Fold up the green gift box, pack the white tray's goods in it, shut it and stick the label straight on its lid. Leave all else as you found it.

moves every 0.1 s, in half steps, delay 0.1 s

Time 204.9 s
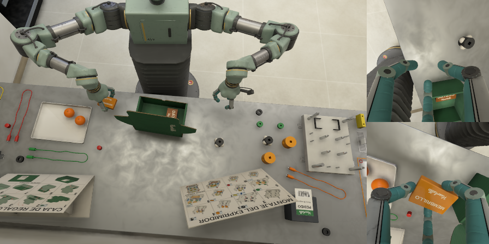C572 R413757358500600499596500473057t500466646i533519646m468519647e353691388 L553748355499599486527487405044t500530647i526485647m474485647e608696407

R611498483500494498500
R612498481500494500500
R610496479500494500500
R612496479
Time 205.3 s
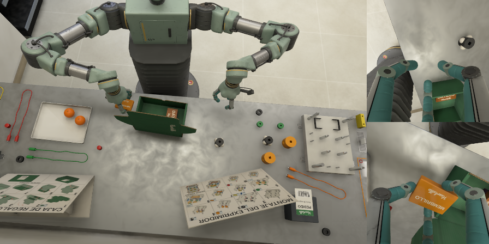C572 R434758354499600500597501476057t500466646i533519646m468519647e371688374 L553748355499599486527487405044t500530647i526485647m474485647e608696407

R612496479500496498500
R612498481498496498500
R610498481498494498500
R608498480
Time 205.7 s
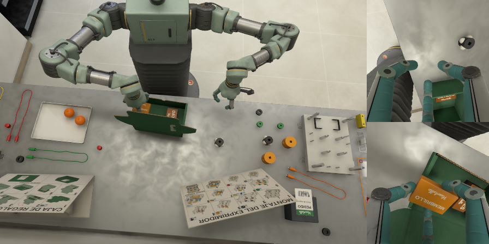C572 R455758350500600500598500479057t500466646i533519646m468519647e390686365 L553748355499599486527487405044t500530647i526485647m474485647e608696407

R610496481500494500500
R610496481
R610496481498494500500
R602496481498496498500
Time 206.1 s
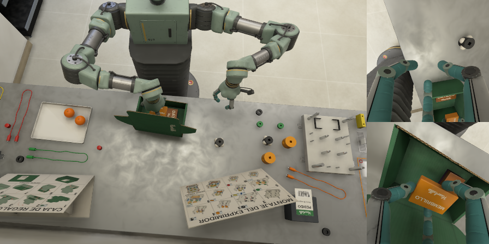C572 R476757345499600500598501482057t500466646i533519646m468519647e411686360 L553748355499599486527487405044t500530647i526485647m474485647e608696407

R568496487
R529498496
hold
hold
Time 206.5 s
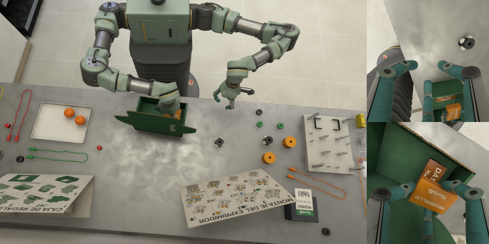C572 R488758343500600500599500484057t500466646i533519646m468519647e420687360 L553748355499599486527487405044t500530647i526485647m474485647e608695407

hold
R500496502
Rm515494495
R496514501500498500500
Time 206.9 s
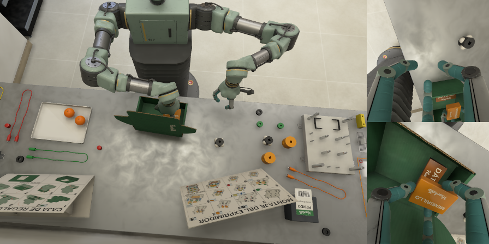C572 R487757343500600500599500484057t500466646i533519646m468519647e420687360 L553748355499599486527487405044t500530647i526485647m474485647e608695407

R487546502
R485568501
R489564502
R494544501
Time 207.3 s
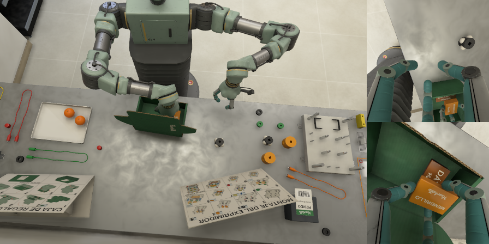C572 R486766343500600500599500485057t500466646i533519646m468519646e418694358 L553748355499599486527487405044t500530647i526485647m474485647e608695407

R497522504
hold
R497502504
hold
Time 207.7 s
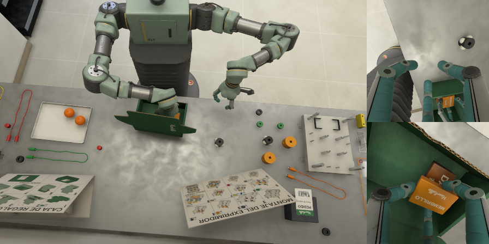C572 R486771343500600500599500484057t500466646i533519646m468519646e418696357 L553748355499599486527487405044t500530647i526485647m474485647e608695407

R498502502
hold
R500502502
hold
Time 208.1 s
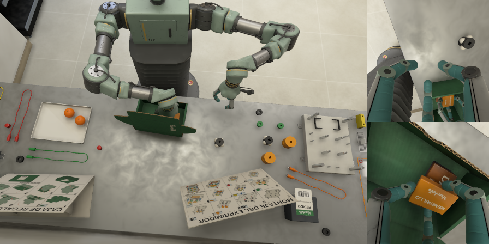C572 R486772343500600500599500484057t500466646i533519646m468519646e418697357 L553748355499599486527487405044t500530647i526485647m474485647e608695407

R498502502
hold
R498502502
R497502504
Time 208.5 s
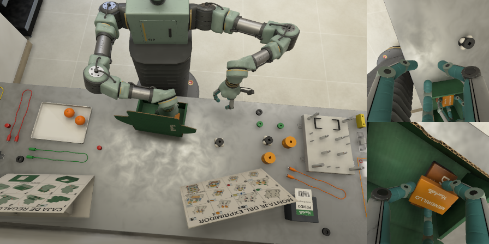C572 R486772343500600500599500484057t500466646i533519646m468519646e418698357 L553748355499599486527487405044t500530647i526485647m474485647e608695407

R497502504
hold
R498500502
R498502502t500505499i492497498m508497498
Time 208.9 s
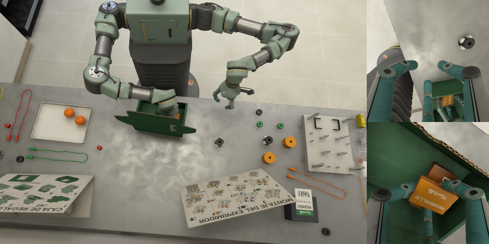C572 R486773343500600500599500484057t500466646i533519646m468519646e418698357 L553748355499599486527487405044t500530647i526485647m474485647e608695407

Rt500501500i499500500m501500500
Rt500498500i501501500m499501500
Rt500497500i502501500m498501500
Rt500496500i503502500m497502500
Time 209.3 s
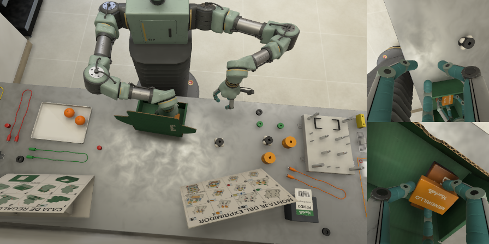C572 R486774343500600500599500484061t500464647i534520646m466520646e418698357 L553748355499599486527487405044t500530647i526485647m474485647e608695407

Rt500494500i504503500m496502500
Rt500495500i505503500m495503500
Rt500496500
Ri504502500m496502500
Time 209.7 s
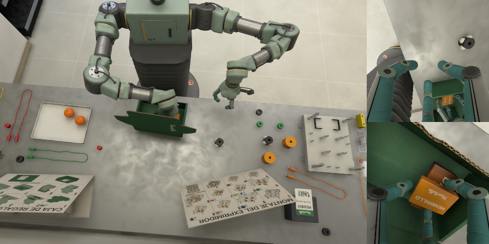C572 R486774343500600500599500484071t500458647i538522646m462522646e418698357 L553748355499599486527487405044t500530647i526485647m474485647e608696407

Ri503501501
Rm498501501
hold
R500498502m500500501
hold
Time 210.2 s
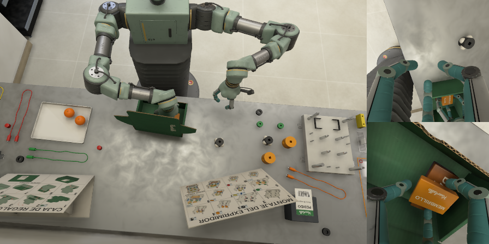C572 R486773343500600500599500484074t500457647i540523647m460523647e418698357 L553748355499599486527487405044t500530647i526485647m474485647e608696407

Rm501499500
R497498504
Ri500501500
hold
Rm501500500
Ri499500500
Rm502499500
hold
Ri499499500
Rm501500499
R496498501
Rm501500500
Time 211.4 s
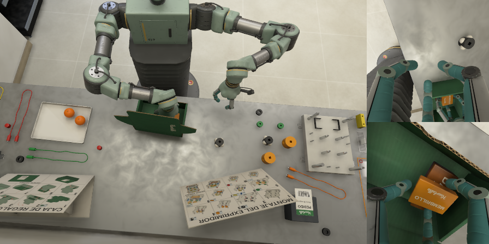C572 R486773343500600500599500484072t500457647i539523647m462522646e418698357 L553748355499599486527487405044t500530647i526485647m474485647e608695407

hold
R495498503i499499500
hold
hold
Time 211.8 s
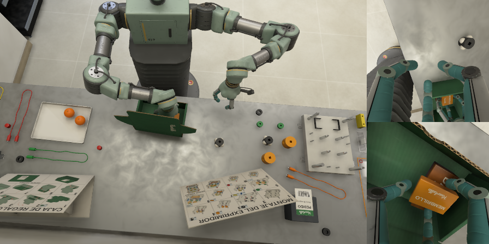C572 R485773343500600500599500484071t500457647i539523647m463522647e418698357 L553748355499599486527487405044t500530647i526485647m474485647e608695407

R498452502
R495410503t500502500i496498500m502499500
R478392508t500503499i496498499m504497499
R454412515500498500500t500508499i491495498m509494498
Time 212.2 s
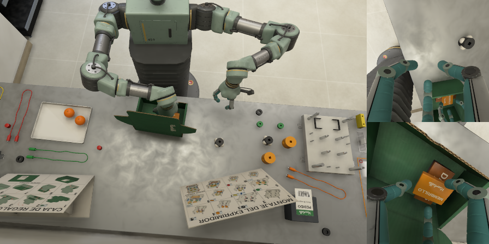C572 R484761343500600500599500484067t500459646i536521647m464521646e416689359 L553748355499599486527487405044t500530647i526485647m474485647e608695407

R418446523t500500501i499499500m500499500
R393474528500498500500t500498501m497502501e395490518
R376492531500496500500i503502501
R371496532
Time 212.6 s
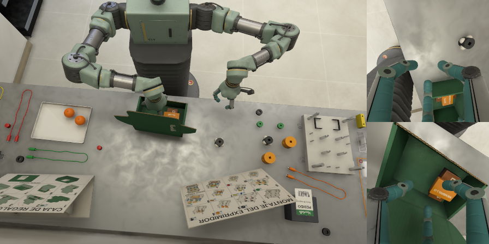C572 R467755348500600499599500486065t500459647i535520646m465520647e399685363 L553748355499599486527487405044t500530647i526485647m474485647e608696407

R371496534
R373496534502496502500
R375496535
R373496534502496500500
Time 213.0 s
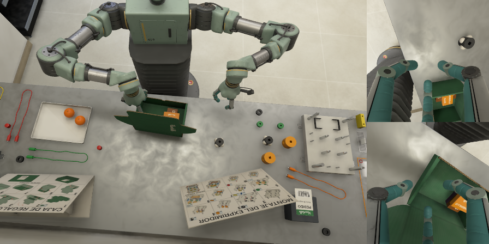C572 R444754354500600500599500488066t500459647i535521647m464521647e376686372 L553748355499599486527487405044t500530647i526485647m474485647e608696407

R371496534500498500500
R371496532500496500500
R375496526
R377498517502496502500
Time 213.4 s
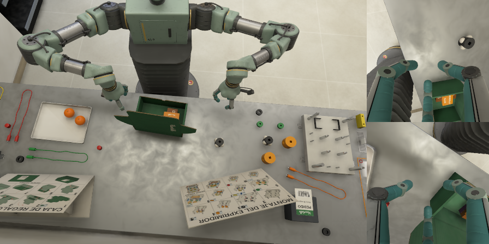C572 R420754359501600500600499491066t500459647i535521647m464521647e355690387 L553748355499599486527487405044t500530647i526485647m474485647e608696407

R378502498500496502500
R381504481500496502500
R385506461500496500500
R388508447500494500500
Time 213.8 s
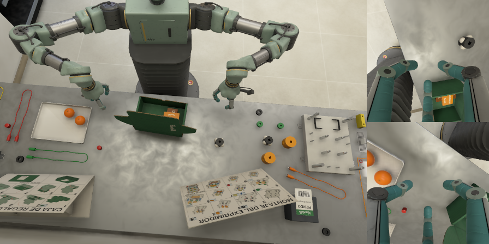C572 R398755357501600500600499493066t500459647i535521647m464521647e343696401 L553748355499599486527487405044t500530647i526485647m474485647e608696407

R388510439500494502500
R390510438500494502500
R397508441500494502500
R410506450
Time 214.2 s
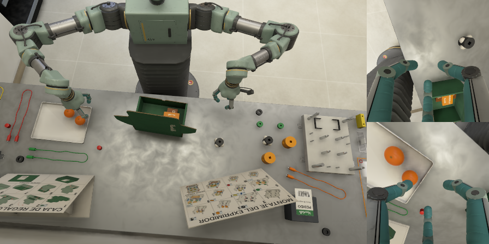C572 R378757345501600500600499497066t500459647i535521647m464521647e340702405 L553748355499599486527487405044t500530647i526485647m474485647e608696407

R441504470
R474500487
hold
hold
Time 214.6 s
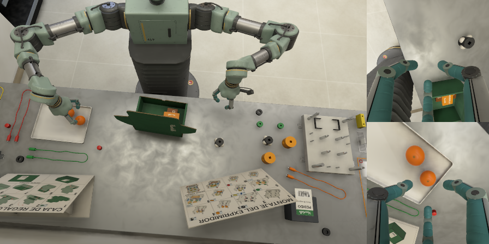C572 R370758341500600500600500498066t500459647i535521647m464521647e340703405 L552748355499599486527487405044t500530647i526485647m474485647e608696407

hold
hold
hold
R502496502500498500500
R504496503
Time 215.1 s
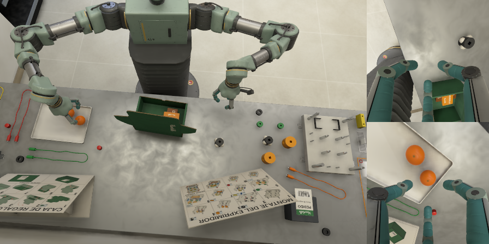C572 R370758341500600500600500498066t500459647i535521647m464521647e340703404 L553748355499599486527487405044t500530647i526485647m474485647e608696407

hold
hold
hold
R500540500
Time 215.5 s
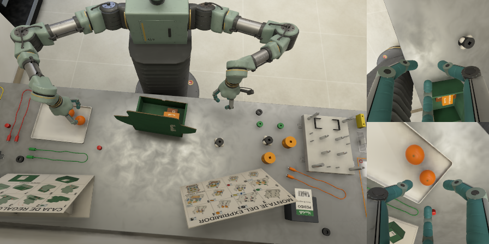C572 R371758341500600500600500499066t500459647i535521647m464521647e340703404 L553748355499599486527487405044t500530647i526485647m474485647e608696407

R500580500
R498594500
R500578500
R500562502
